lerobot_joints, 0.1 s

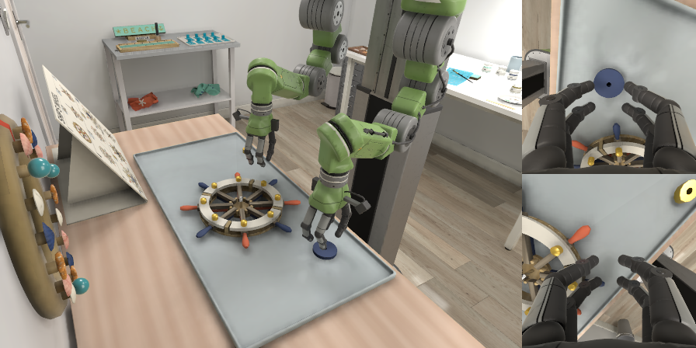R joints -28 -39 90 63 120 149 -68, 386 -36 72, 0 1 -100, -82 -57 -1, 27, tips 19 -22 147, 18 21 147, -18 20 147, -18 -19 147. L joints 19 -34 82 65 119 149 -66, 412 313 55, 0 0 -100, 97 25 0, 42, tips 19 29 147, 18 -29 147, -18 -29 147, -18 29 147. Torso joints 658. Base. Camera 877 795 630, -43 -73 -54, -87 50 3
{"right_j1.pos": -27.5, "right_j2.pos": -38.6, "right_j3.pos": 89.5, "right_j4.pos": 62.6, "right_j5.pos": 119.6, "right_j6.pos": 148.8, "right_j7.pos": -68.0, "right_grip.pos": 21, "right_thumb_x.pos": 18.8, "right_thumb_y.pos": -21.7, "right_thumb_z.pos": 146.9, "right_index_x.pos": 18.4, "right_index_y.pos": 21.3, "right_index_z.pos": 147.1, "right_middle_x.pos": -18.4, "right_middle_y.pos": 19.8, "right_middle_z.pos": 146.8, "right_ring_x.pos": -18.4, "right_ring_y.pos": -19.4, "right_ring_z.pos": 146.7, "left_j1.pos": 19.2, "left_j2.pos": -33.8, "left_j3.pos": 81.9, "left_j4.pos": 65.2, "left_j5.pos": 118.9, "left_j6.pos": 149.1, "left_j7.pos": -65.7, "left_grip.pos": 33, "left_thumb_x.pos": 18.8, "left_thumb_y.pos": 28.8, "left_thumb_z.pos": 146.5, "left_index_x.pos": 18.4, "left_index_y.pos": -29.0, "left_index_z.pos": 146.9, "left_middle_x.pos": -18.4, "left_middle_y.pos": -29.0, "left_middle_z.pos": 147.0, "left_ring_x.pos": -18.4, "left_ring_y.pos": 28.8, "left_ring_z.pos": 146.5, "t1.pos": 658.3, "forward.pos": 0.0, "left.pos": 0.0, "turn_left.pos": 0.0}

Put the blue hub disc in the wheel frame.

{"right_j1.pos": -19.3, "right_j2.pos": -51.7, "right_j3.pos": 92.1, "right_j4.pos": 72.4, "right_j5.pos": 120.1, "right_j6.pos": 147.7, "right_j7.pos": -97.6, "right_grip.pos": 22, "right_thumb_x.pos": 18.8, "right_thumb_y.pos": -22.1, "right_thumb_z.pos": 146.7, "right_index_x.pos": 18.4, "right_index_y.pos": 21.5, "right_index_z.pos": 146.8, "right_middle_x.pos": -18.4, "right_middle_y.pos": 20.5, "right_middle_z.pos": 147.0, "right_ring_x.pos": -18.4, "right_ring_y.pos": -21.2, "right_ring_z.pos": 146.8, "left_j1.pos": 19.7, "left_j2.pos": -33.5, "left_j3.pos": 80.8, "left_j4.pos": 65.6, "left_j5.pos": 119.6, "left_j6.pos": 148.2, "left_j7.pos": -65.5, "left_grip.pos": 33, "left_thumb_x.pos": 18.8, "left_thumb_y.pos": 28.3, "left_thumb_z.pos": 146.5, "left_index_x.pos": 18.4, "left_index_y.pos": -29.1, "left_index_z.pos": 146.8, "left_middle_x.pos": -18.4, "left_middle_y.pos": -29.1, "left_middle_z.pos": 146.9, "left_ring_x.pos": -18.4, "left_ring_y.pos": 28.9, "left_ring_z.pos": 146.5, "t1.pos": 662.7, "forward.pos": 0.0, "left.pos": 0.1, "turn_left.pos": 0.0}
